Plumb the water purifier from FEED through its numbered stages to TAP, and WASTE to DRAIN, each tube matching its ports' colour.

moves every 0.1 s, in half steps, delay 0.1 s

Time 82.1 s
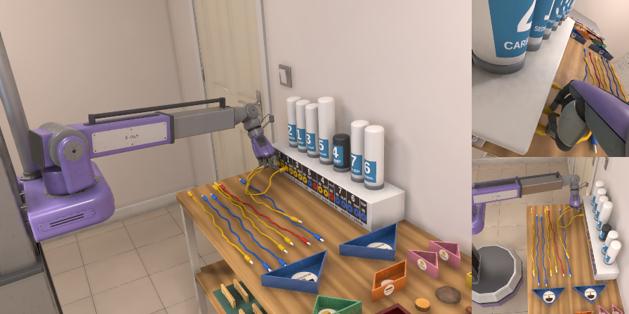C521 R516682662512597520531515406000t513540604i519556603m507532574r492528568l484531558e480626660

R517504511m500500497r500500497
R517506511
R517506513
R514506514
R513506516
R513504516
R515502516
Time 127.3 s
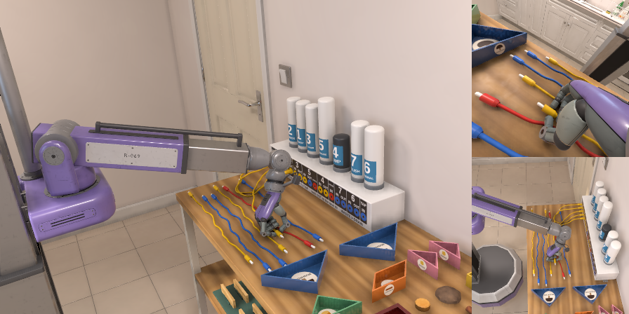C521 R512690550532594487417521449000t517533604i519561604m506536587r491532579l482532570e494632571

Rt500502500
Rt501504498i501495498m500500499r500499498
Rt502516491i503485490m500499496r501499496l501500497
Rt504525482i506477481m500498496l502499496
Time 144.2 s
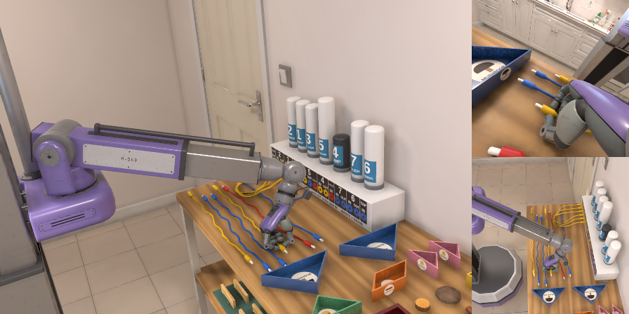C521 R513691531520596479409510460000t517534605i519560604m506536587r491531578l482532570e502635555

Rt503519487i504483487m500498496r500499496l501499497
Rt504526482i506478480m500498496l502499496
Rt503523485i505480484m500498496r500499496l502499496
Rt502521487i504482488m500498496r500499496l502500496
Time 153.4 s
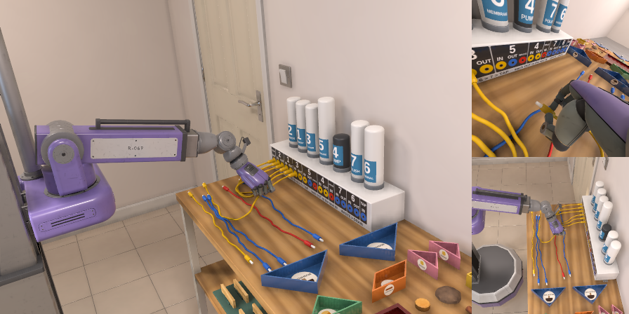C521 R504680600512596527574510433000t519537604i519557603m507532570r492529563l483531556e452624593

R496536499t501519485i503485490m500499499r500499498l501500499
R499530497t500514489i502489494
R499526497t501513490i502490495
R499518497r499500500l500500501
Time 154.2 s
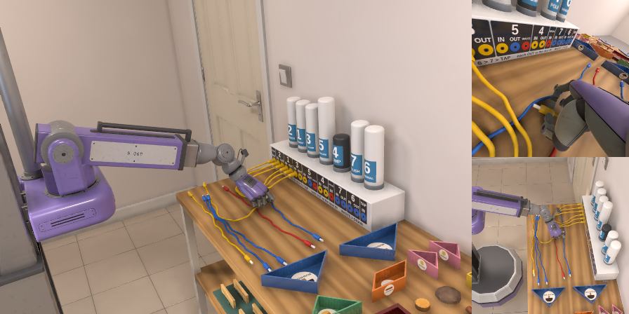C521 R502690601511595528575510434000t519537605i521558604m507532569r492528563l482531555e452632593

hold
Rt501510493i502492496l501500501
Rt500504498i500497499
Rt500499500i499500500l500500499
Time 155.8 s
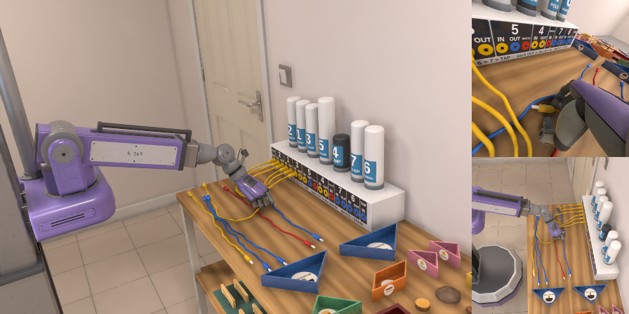C521 R502690601511595528575510434007t518529604i518567605m506536585r492530574l482531567e452632593

Rm500501501r499501503l500501502
R498496499m500501501l500501502
R498492499
R497482497r500500501l501500501
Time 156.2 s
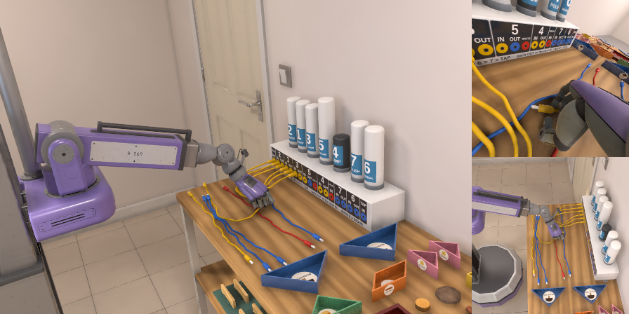C521 R502689601511595528575510434007t518530604i518566605m506536586r491531577l481533569e451632593

R496472494l501500501
R492464488
R487462484
R487468484l500500501
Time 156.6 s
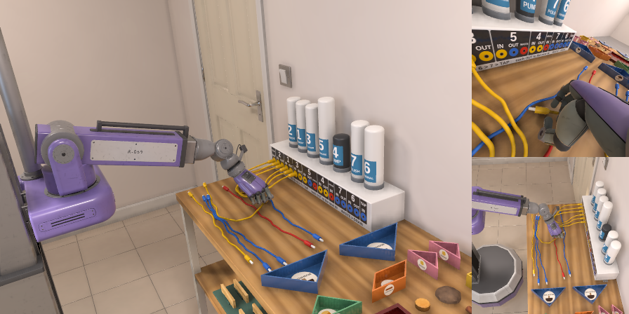C521 R501684599511595528575510434007t518530604i518566605m506536586r491531578l482532570e450627591

R493480489499500502500
R500488494
hold
R501498498
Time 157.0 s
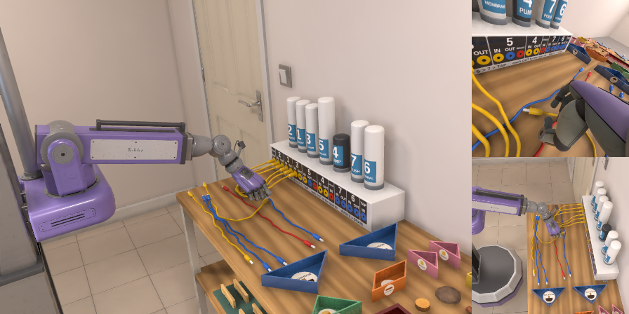C521 R500681598510596527575511434007t518530604i518566605m506536586r491531578l481532570e449625590

hold
hold
R499492508500498500500
R496484522500496500500
R495474547502492501500
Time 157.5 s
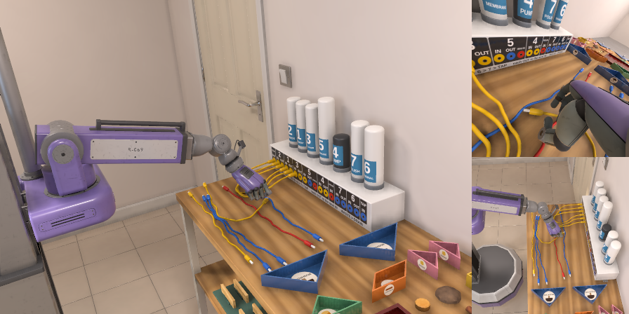C521 R500680599510596527575511435007t518530604i518566605m506536586r491531578l481532570e449624592

R494470573504490501500
R494470600503486503500
R495476616503484503500
R495484616503482503500
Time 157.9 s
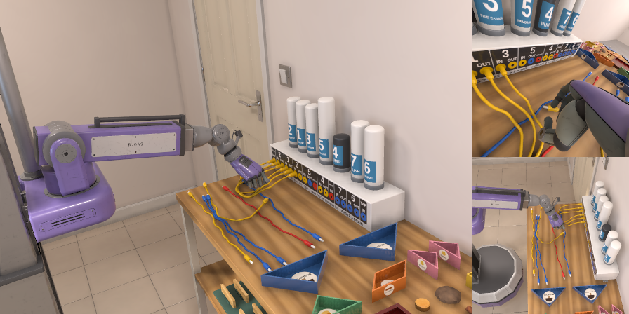C521 R499674617506595529580513442007t518530604i518566605m506536586r491531578l481532570e450619603

R496494601505484504500
R496498573503488503500
R498498546
R498498523502496501500
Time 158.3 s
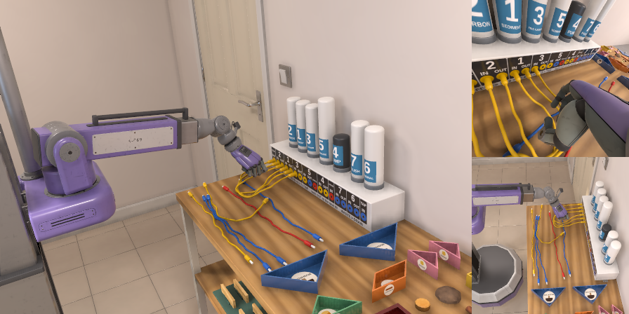C521 R498674632502595530584515448007t518530604i518566605m506536586r491531578l481532570e451619613

hold
hold
hold
hold
B498494500
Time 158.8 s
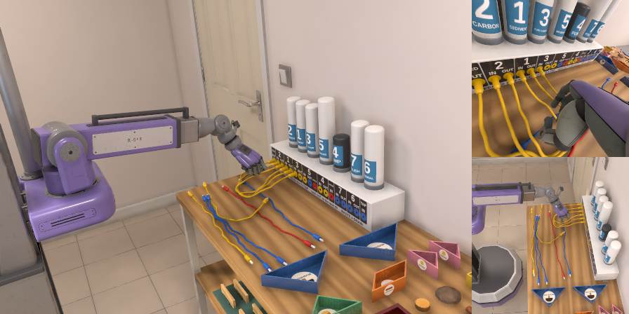C521 R498674634501595531585515449007t518530604i518566605m506536586r491531578l481532570e451619615

B494484500
B489472500
B485462500
B481452500
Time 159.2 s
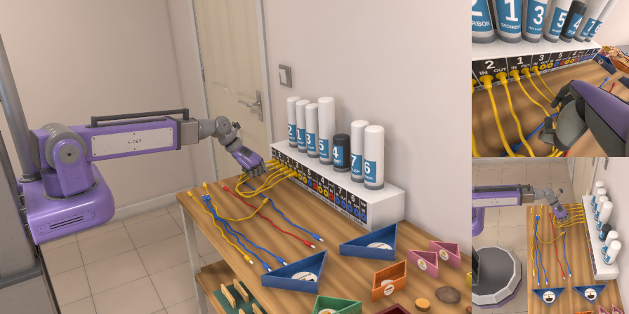C521 R498674626501595531585515449007t518530604i518566605m506536586r491531578l481532570e452618604

B479445500
B477440500
B475436500
B475436500
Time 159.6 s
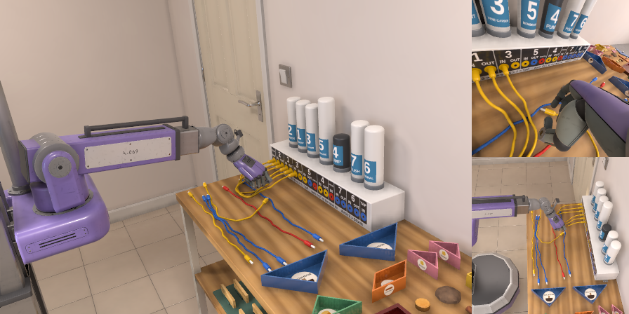C521 R500674604501595531585516449007t518530604i518566605m506536586r491531578l481532570e454619585

B476438500
B478442500
B480448500
B483457500
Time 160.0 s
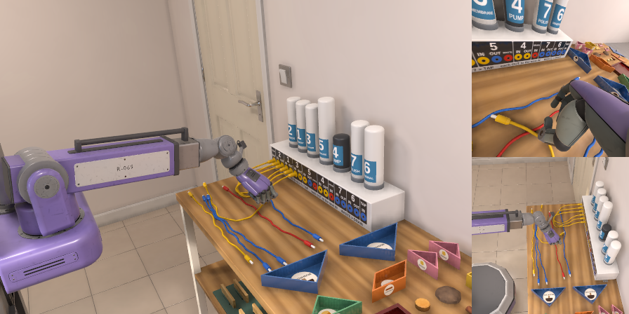C521 R503674574501595531585516449007t518530604i518566605m506536586r491531578l481532570e456619553

B486466500
B491477500
B496489500
hold
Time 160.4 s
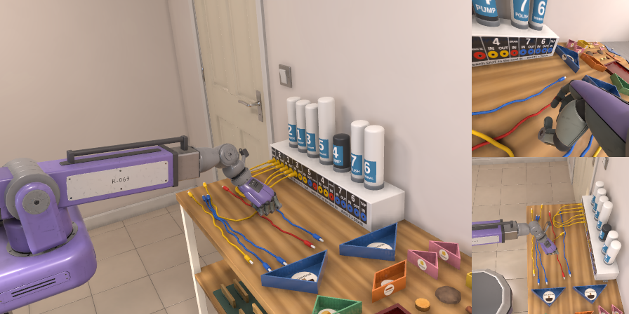C521 R504674560501595532585516449007t518530604i518566605m506536586r491531578l481532570e457619541

hold
hold
hold
R500498511500498500500
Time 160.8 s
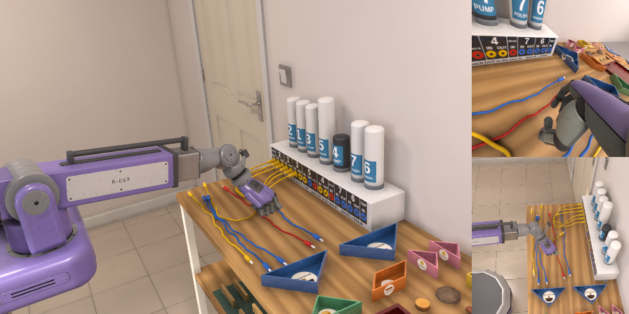C521 R504674560501595531585516449007t518530604i518566605m506536586r491531578l481532570e457619542

R500498528502496501500
R498498557501492503500
R497500582503488503500
R496506606502484505500
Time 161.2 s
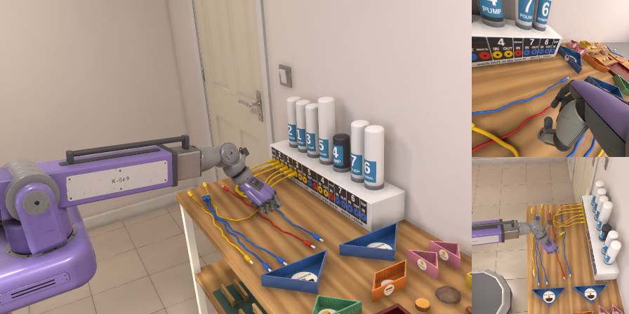C521 R504674568499595532586517452007t518530604i518566605m506536586r491531578l481532570e459618549

R497514616502482505500
R495522609503484503500
R495528592503486503500
R496524562
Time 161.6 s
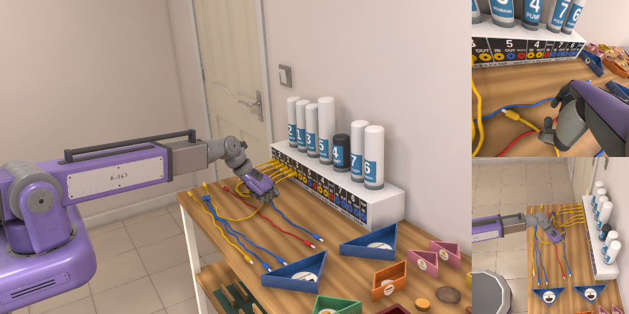C521 R503677589493594532590519462007t518530604i518566605m506536586r491531578l481532570e461622565

R498518540502494501500
R498508516
R499502504502498501500
hold
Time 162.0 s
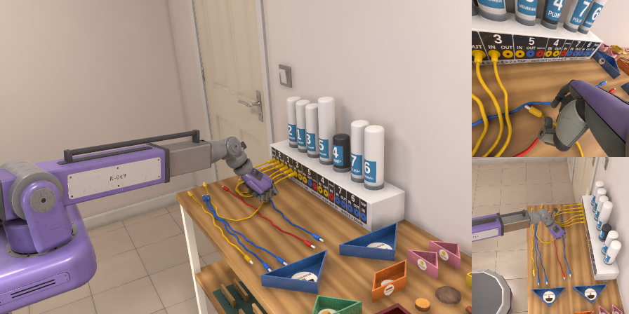C521 R502681596492594533592520465007t518530604i518566605m506536586r491531578l481532570e462624569

hold
R501504503499502497500
R501510509498502495500
R502520518495504490500
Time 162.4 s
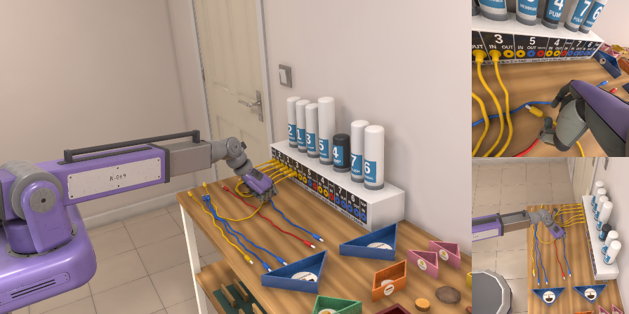C521 R502681597492594533591520465007t518530604i518566605m506536586r491531578l481532570e462625570

R503526520495506485500
R504528519496506488500
R504526512499504491500
R502524505
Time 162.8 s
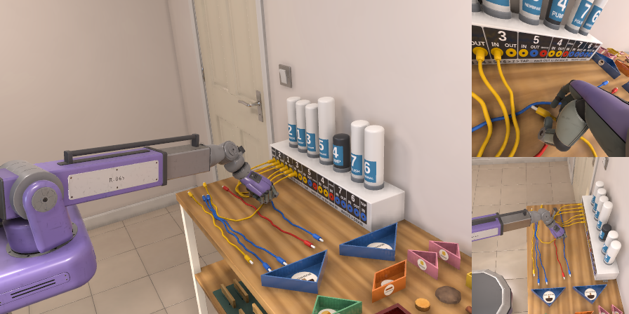C521 R503686601500595530591512461007t518530604i518566605m506536586r491531578l481532570e459631576

R500520500499500497500
R499514497
R499508497
R499504497
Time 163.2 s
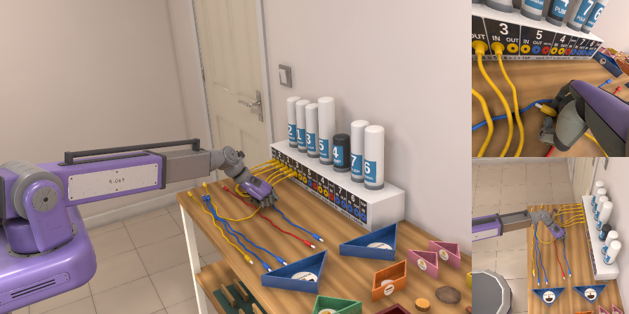C521 R504690601502596529592510461007t518530604i518566605m506536586r491531578l481532570e459634576

hold
Rt500503500i500497500
Rt500505500i501496500
hold
Ri501496500
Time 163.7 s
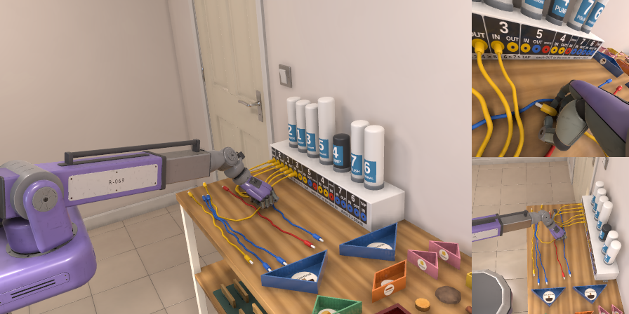C521 R504690601502596529592510461003t518532604i518563604m506536586r491531578l481532570e459634576

Rt500502500i500496500
Ri499501501
Rt501508495i501492495m500499498r500500498l501500499
Rt502518488i504483488m500498496r500499496l502499496
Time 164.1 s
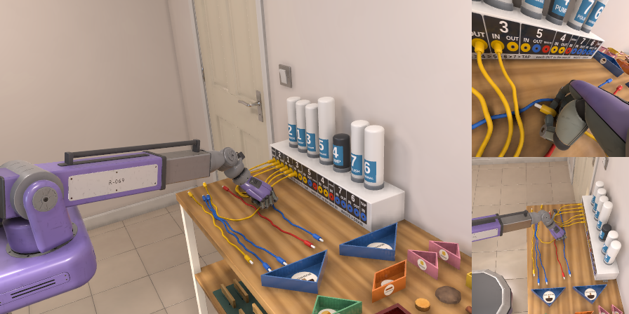C521 R504691601502596529592510461000t518534604i519560604m506536586r491531578l481532570e459634576

Rt504524482i506476480m500498496
Rt503520487i505480485m500498496r500499496l502499496
Rt502518489i504483488m500498496r500499496l502500496
Rt501514492i503487492m500499496r500499496l501500496
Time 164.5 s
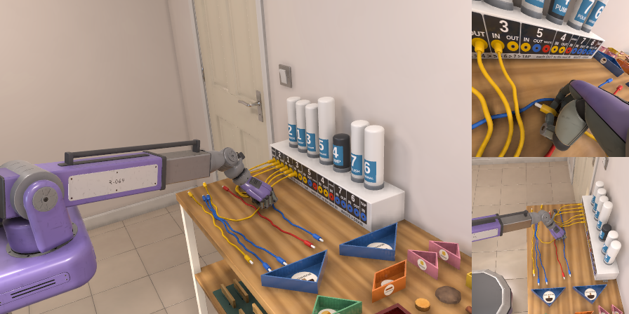C521 R504691601502596529592510461000t519536603i519558603m506534582r491530575l483531566e459635576

Rt500512493i502489493m500499496r500499496l501499496
Rm500499496r500499496l500499496
Ri502488493m500499496r500499496l500500496
Rt502512492m501499496r500499496
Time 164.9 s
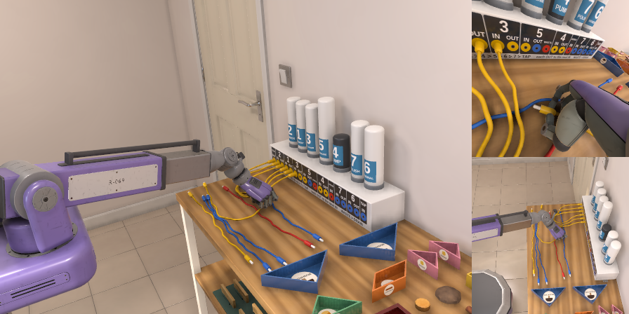C521 R504691601502596529592510461000t517536604i524558603m506533578r491529571l484530561e459634576

Rm501499496r500499496l501501498
R501496498m500500496r500500496
R501492498
R501484498
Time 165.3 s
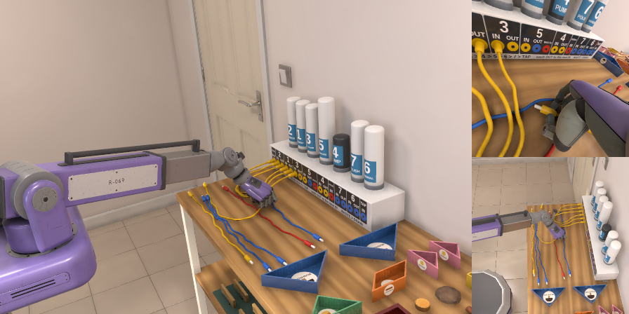C521 R504690601502596529592510461000t517536604i519559603m507532572r492528566l484531557e459634576

R499472497m500500498r500500497
R497454497502502501500
R493434497504504500500
R485416499510506497500
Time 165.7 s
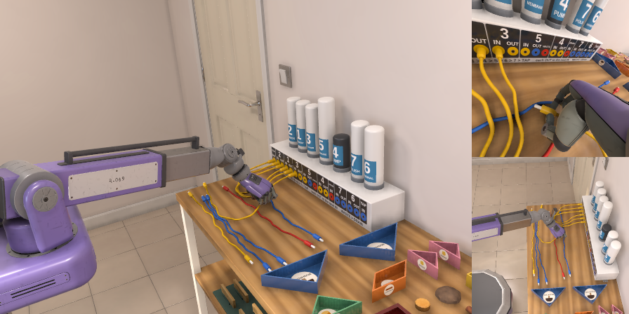C521 R503684601502595530591511460000t517536604i519559604m507532570r492528565l484531557e458628576

R475400499515512493500
R462384499521518489500
R451374501527524485500t503515490i503486490r500501498
R444368500530528482500t504517488i504483488
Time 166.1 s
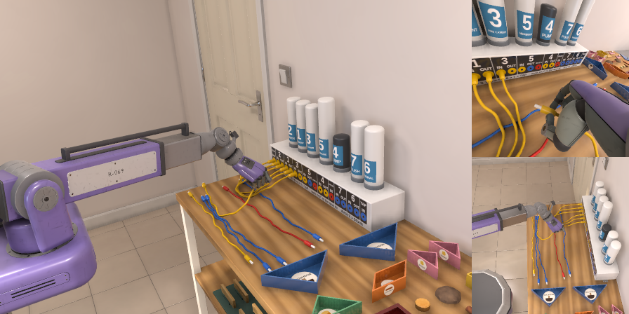C521 R500668602508592537589511455000t517536604i519559604m507532570r492528565l484531557e453617574

R442366501533530480500t504520486i504481486
R442364501534530479500t504522484i505479484
R439366503533530476500t504525481i506478482
R441366503531530475500t504526480i506477481
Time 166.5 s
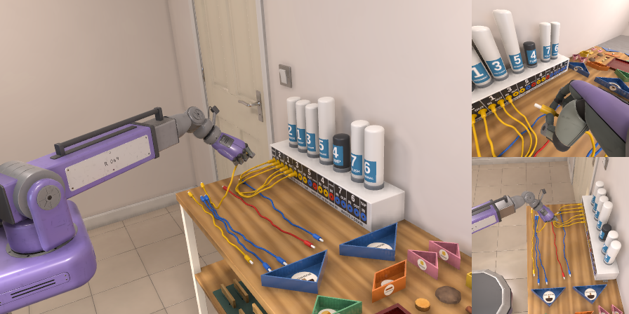C521 R488639603530579553579511440000t518536604i519558603m507532570r492529565l484531557e432597570

R441366503530530473500
R448370502527530474500t504526479i506478481
R455376500525532473500
R475394497520536475500
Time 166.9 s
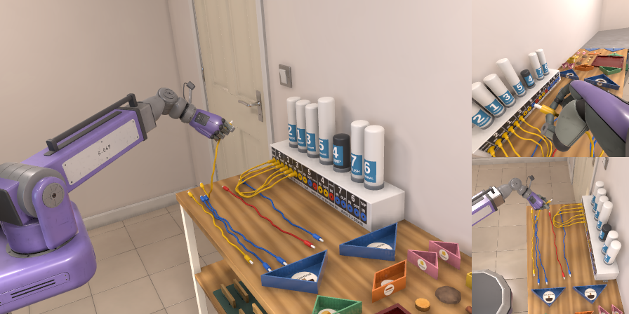C521 R478614604553562558567510427000t518537604i519558603m507532570r492529565l484531557e418585572

R504420491514542480500
R536450484509548488500
R568480479504556495500
R589500474500560500500
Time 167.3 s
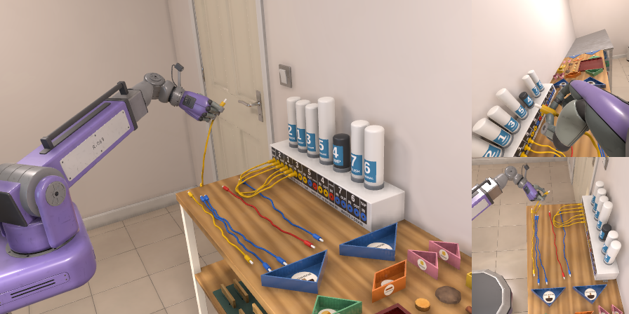C521 R481600601574551545546511412000t518537604i519558603m507532570r492529565l484531557e420579582

R599510471499562502500
R595516470499560504500
R584524470499552508500
R563540468500538513500
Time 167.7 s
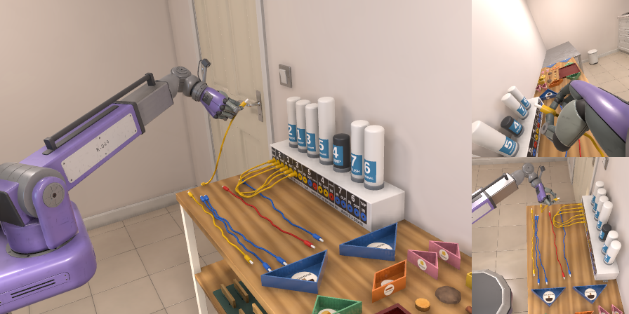C521 R499602595584552513508511401000t518537604i519558603m507532570r492529565l484531557e442580596

R534562466499520519500t504523482i505480484r500500497l499500500
R505584465501500526500t503519486i504483488m500500499r500500496l500500498
R476606463501482532500t503515489i503487492
R460612464502472535500t503517487i504484489r500500498l501500500
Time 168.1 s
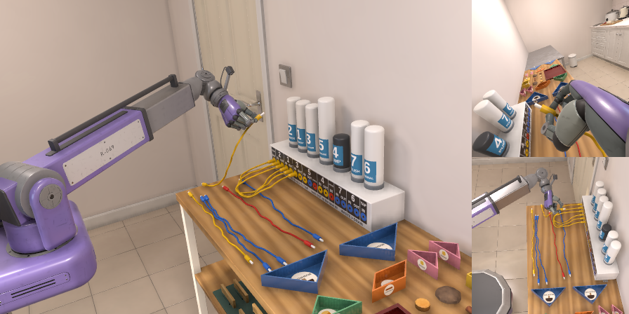C521 R505616589578563504496511401000t518537604i519558603m507532569r492529563l483531555e449588592

R457606467500470534500t503520484i504482486
R465584474500476528500t503522482i505479483r499500500l500500502
R477558481499484521500t503524480i506478481m500500501
R485534488500490513500t503525479i506477480
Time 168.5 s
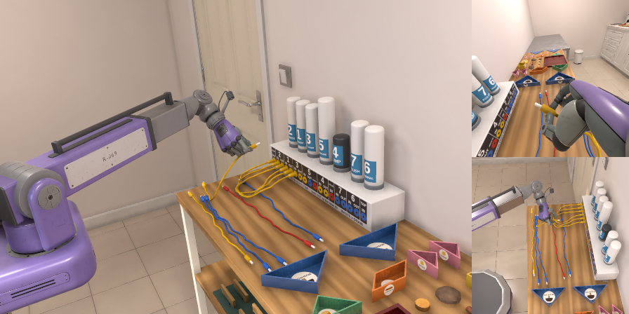C521 R497635584562577516512511401000t519537604i519558604m507532569r492528563l483531555e445597582

R494514493t503524480i506478481
Rt502521484i504481486m500500499r500500498l501500500
Rt501517488i503485490l501500499
Rt501512491i503488493
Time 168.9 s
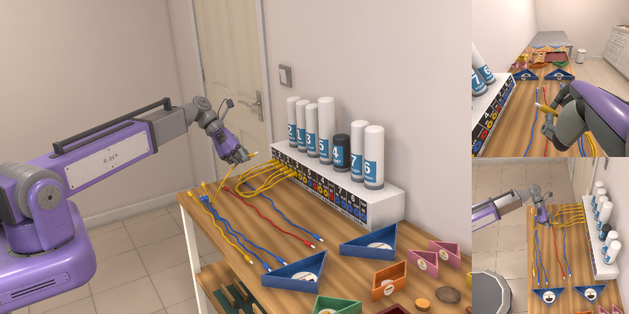C521 R496639583558579518514511402000t518537604i519558604m507532569r492528563l483531555e445598581

R499498497i502488493l500500501
Rr500500499
B505499500
B517496500
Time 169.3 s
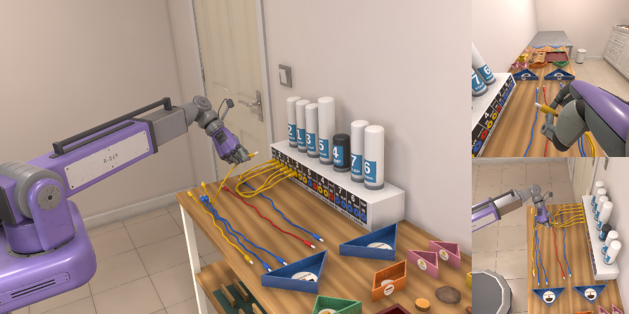C521 R496639583558579518514512402000t518537604i519559604m507532569r492528563l483531555e444598581

B532492499
Rt501512493i502487492m500500501r500501500l501500502 B544488499
B549487499
B548488499
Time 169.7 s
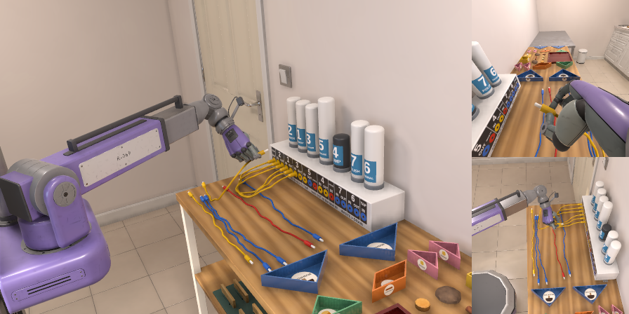C521 R507639585558579518514512402000t518537604i519559604m507532569r492528563l483531555e456598583

B541490499
B529492500
B514496500
hold
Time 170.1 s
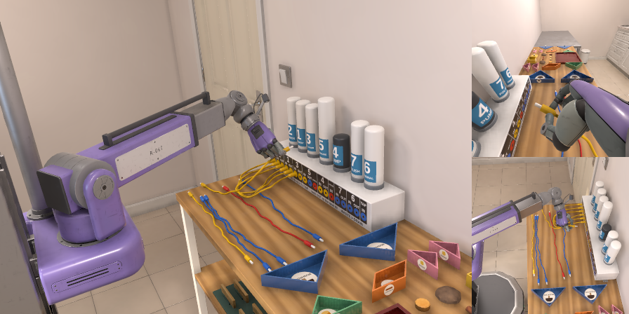C521 R526639589558580517514511402000t518536604i519559604m507532569r492529564l483531556e474598587

hold
hold
hold
hold
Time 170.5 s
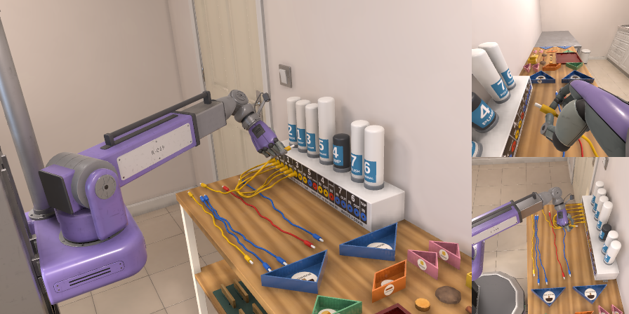C521 R525639589558579517514512402000t518536604i519559604m507532569r492529564l483531556e474598587

hold
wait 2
R501510498500496504500
R505526498499492508500
R510552497498486516500
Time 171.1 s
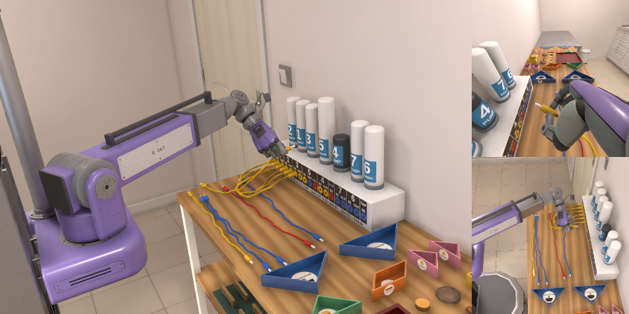C521 R526640589557580518515512402000t518536604i519559604m507532569r492529564l483531556e475599586

R512574496496480522500
R516600497495472530500
R520612499492468533500t501514491i503485489
R525614501492468533500t501517489i504482487
